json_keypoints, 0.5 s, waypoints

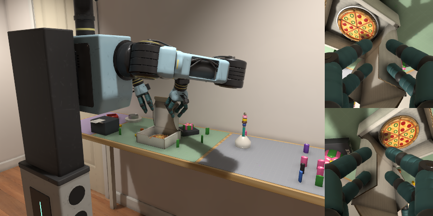R 482 -79 958, 18 32 -93, -82 56 4, 16, tips 19 -16 131, 19 16 131, -19 16 131, -19 -19 131. L 486 81 957, 18 -32 -93, 83 56 -3, 16, tips 19 16 131, 19 -16 131, -19 -17 131, -19 20 131. Base. Camera -497 -673 1245, 81 55 -22, 56 -83 -1
{"right": {"points": [460.7, -117.8, 1069.1, 497.1, -89.3, 957.0, 467.6, -69.1, 958.2], "thumb": [18.7, -16.2, 131.3], "index": [18.6, 15.8, 131.4], "middle": [-18.6, 16.0, 131.2], "ring": [-18.6, -19.1, 131.3]}, "left": {"points": [464.5, 119.1, 1068.8, 500.5, 90.6, 956.5, 470.6, 70.7, 957.7], "thumb": [18.6, 16.2, 131.2], "index": [18.6, -15.9, 131.1], "middle": [-18.6, -16.5, 130.9], "ring": [-18.6, 19.7, 131.2]}, "base": [0.0, 0.0, 0.000]}

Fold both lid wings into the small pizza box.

{"right": {"points": [523.3, -147.7, 1068.6, 525.7, -98.3, 956.7, 481.0, -115.4, 958.4], "thumb": [18.7, -21.8, 131.3], "index": [18.6, 22.3, 131.4], "middle": [-18.6, 22.5, 131.2], "ring": [-18.6, -21.0, 130.1]}, "left": {"points": [528.0, 148.9, 1068.1, 529.7, 100.1, 955.9, 484.8, 117.5, 958.0], "thumb": [18.6, 22.1, 131.1], "index": [18.6, -22.4, 131.2], "middle": [-18.6, -22.1, 130.9], "ring": [-18.6, 21.7, 130.0]}}
